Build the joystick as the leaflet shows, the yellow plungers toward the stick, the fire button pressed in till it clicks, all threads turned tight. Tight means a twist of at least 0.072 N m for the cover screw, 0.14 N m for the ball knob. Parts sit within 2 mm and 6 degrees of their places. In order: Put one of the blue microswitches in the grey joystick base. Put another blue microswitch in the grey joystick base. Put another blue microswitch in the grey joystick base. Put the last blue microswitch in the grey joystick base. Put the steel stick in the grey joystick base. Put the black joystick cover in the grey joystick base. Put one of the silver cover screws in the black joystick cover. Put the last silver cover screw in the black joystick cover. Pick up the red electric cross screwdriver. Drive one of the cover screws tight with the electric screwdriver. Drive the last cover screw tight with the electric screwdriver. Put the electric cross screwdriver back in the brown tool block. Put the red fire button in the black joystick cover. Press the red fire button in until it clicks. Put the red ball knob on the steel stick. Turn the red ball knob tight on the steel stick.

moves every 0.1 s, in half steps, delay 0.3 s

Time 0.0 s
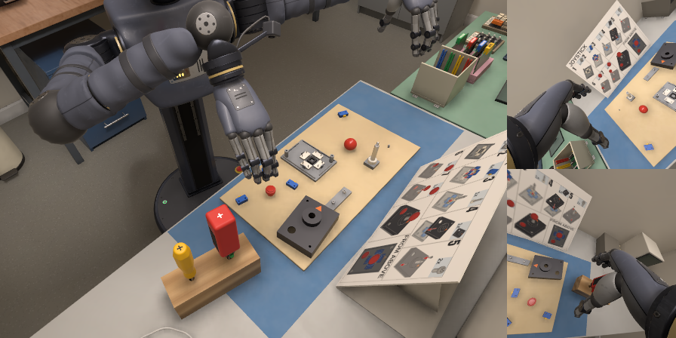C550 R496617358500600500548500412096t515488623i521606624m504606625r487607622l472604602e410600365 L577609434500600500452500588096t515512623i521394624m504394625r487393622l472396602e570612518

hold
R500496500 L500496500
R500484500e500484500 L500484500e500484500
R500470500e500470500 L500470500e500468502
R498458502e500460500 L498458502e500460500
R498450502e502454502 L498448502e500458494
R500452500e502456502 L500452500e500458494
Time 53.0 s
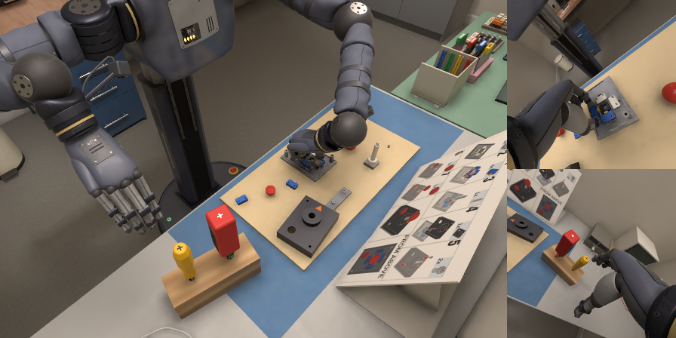C550 R445619335500600500571500429096t515488623i521606624m504606625r487607622l472604602e350588367 L527675401500600501571501429013t515472624i515434625m507455562r490458556l478458551e555610455

L490470496500494500500
L481472489500482500500t500503500m500501505r500502503l500501501
L461482478500466500500i500499500m500502507r500502506l501502505
L446492467500452500500m500502508r500502506l500502504e496502496
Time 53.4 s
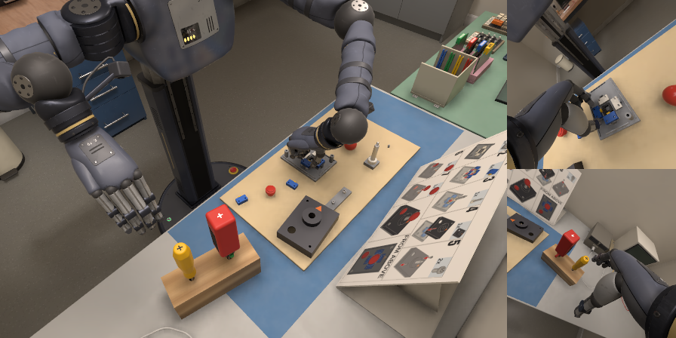C550 R445619334500600500571500429096t515488623i521606624m504606625r487607622l472604602e350588367 L526672401500600501571501430019t515476624i515430625m507455562r490458556l478458551e555609455

L438498463498446500500m499500506r500500503l501502506e498504500
L438498465498444500500m499499505r500500502e500508502
L438498465500444500500m500500502r500500502l501500504e500508504
L438496465498444500500m500500502l500500502e500504500
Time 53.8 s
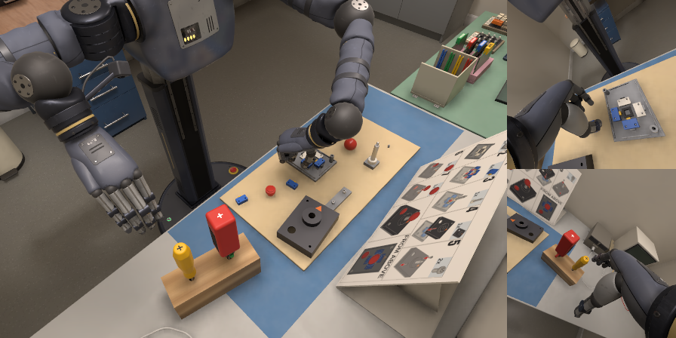C550 R445619335500600500571500429096t515488623i521606624m504606625r487607622l472604602e350588367 L518669396500600501586500449020t515478624i515429625m507457569r490460561l478460555e555608454

L438496465498444500500r500500502e500502500
L438498465498444500500r500500502e496498494
L438498465498444500500e494494492
L440498465498446502500e493488488
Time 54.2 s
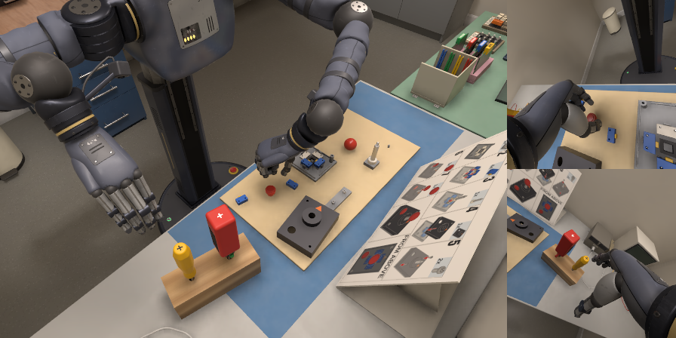C550 R445619335500600500571500429096t515488623i521606624m504606625r487607622l472604602e350588368 L503668387501600501600500495021t515478624i515428625m506457573r490460564l478461559e554609454

L444506467498450502500
L451514472498456500500
L471524483498474500500
L490530496500490500500
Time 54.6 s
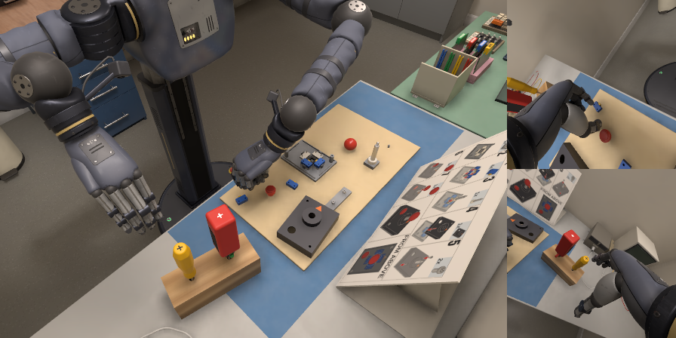C550 R445619335500600500571500429096t515488623i521606624m504606625r487607622l472604602e350588368 L489668379500600500593500536021t515478624i515428625m506457574r490460566l478461559e553608452

L500520502
L502506502
hold
L500500500
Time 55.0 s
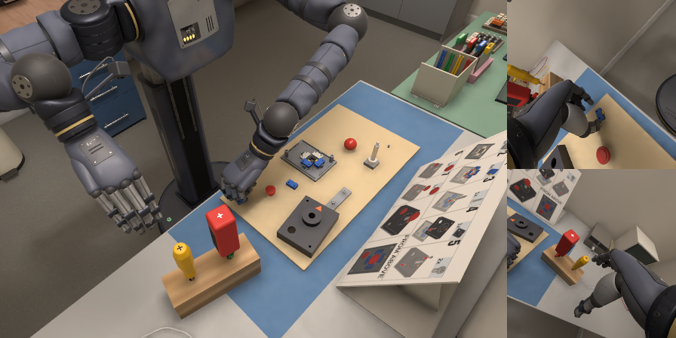C550 R445619334500600500571500429096t515488623i521606624m504606625r487607622l472604602e350588368 L484673376500600501586500551021t515478624i515428625m506457574r490460566l478461559e550608449

L500502500
L500512498
L500522498498502500500
L500524500
L500522500
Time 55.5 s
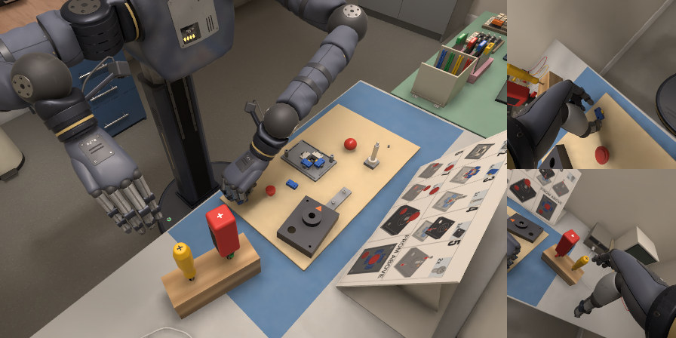C550 R445619334500600500571500429096t515488623i521606624m504606625r487607622l472604602e350588368 L484674376500600500586500551021t515478624i515428625m506457574r490460566l478461559e550608449

hold
L500504500
hold
Li500499500
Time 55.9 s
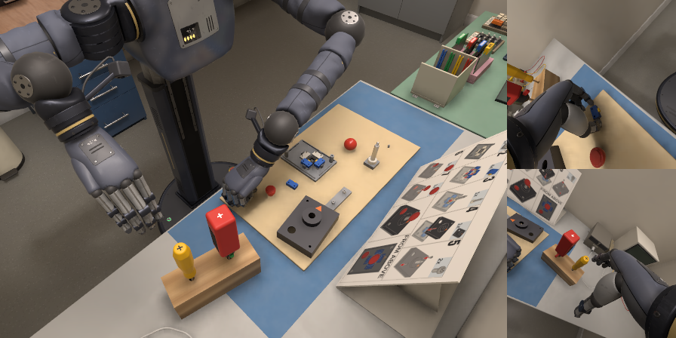C550 R445619335500600500571500429096t515488623i521606624m504606625r487607622l472604602e350588368 L484679375500600499586500550021t515478624i515428625m506457574r490460566l478461559e549612449

Lt500496500i500503500
Li500504500
hold
Lt500496500i500505500
Lt500496500i500505500
Li500506500
Lt500496500i500507499
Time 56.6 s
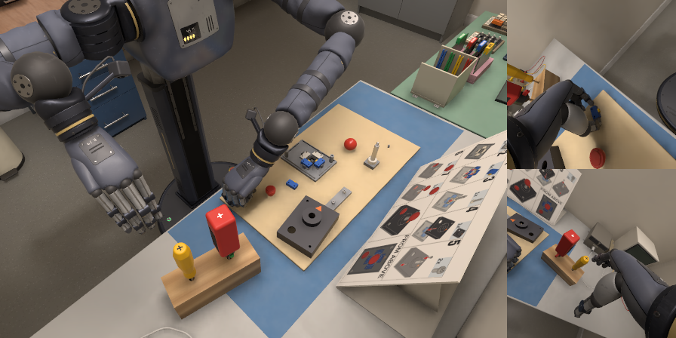C550 R445619335500600500571500429096t515488623i521606624m504606625r487607622l472604602e350588368 L484679375500600499586500550018t515476624i515429625m506457574r490460566l478461559e549612449

Lt500496500i501508499
Lt500499500i501505499
Lt501492498i502512497m500499499r500500499l501500499
Lt501484495i503520494m500500497r500500497l501500497
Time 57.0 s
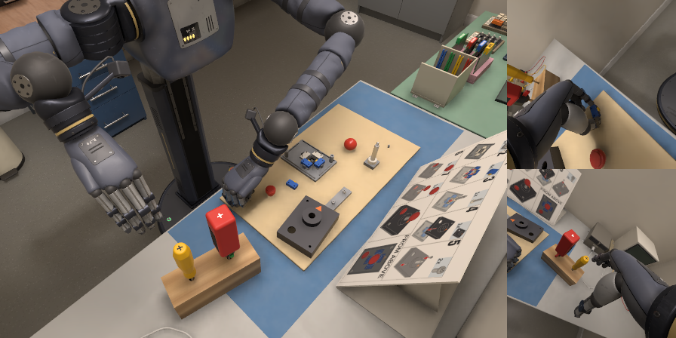C550 R445619335500600500571500429096t515488623i521606624m504606625r487607622l472604602e350588368 L484678375500600499587501550013t515472624i515431626m506457574r490460566l478461559e549612449

Lt502479493i504524492
L502498502m500500497r500500497
L504480502500496500500m500500497r500500497l501499497
L510458506500490500500m500500497e518462505
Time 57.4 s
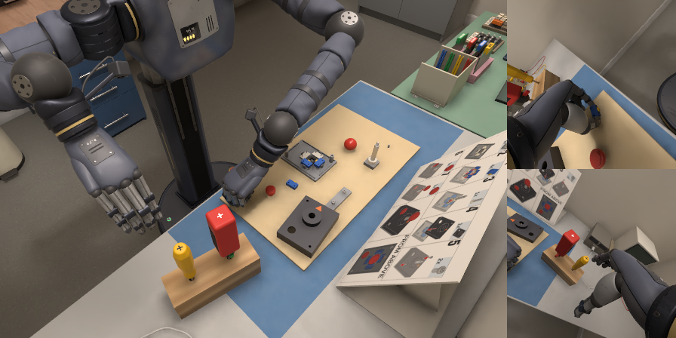C550 R445619335500600500571500429096t515488623i521606624m504606625r487607622l472604602e350588368 L484678375500600499586501550012t515471624i515432626m506457573r490460565l479461559e549612449

L527456517500474498500m500500497r500500497e535446522
L545466528500456498500m500500497r500499497l500500498
L554480537500446502500
L556490539500442502500m500500497r500499498l500500498
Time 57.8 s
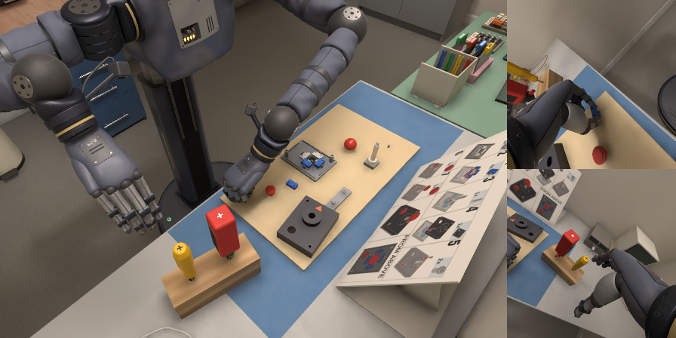C550 R445619334500600500571500429096t515488623i521606624m504606625r487607622l472604602e350588368 L485674376500600499585500553011t515471624i517434626m506457569r490460561l479460555e551608450

L556496539502440500500
L556496537502440500500
L558496537500440500500m500499498r500499499l500499499
L558496537500442500500
